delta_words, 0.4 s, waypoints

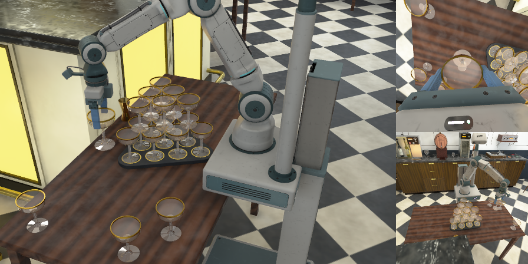R -301 690 1159, -1 100 0, 5 0 100, 87. Base. Camera 1015, 1 54 84, 100 -1 0

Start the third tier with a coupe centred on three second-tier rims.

R right 60 up 53 away 133 cw 4 close 4 B500500500
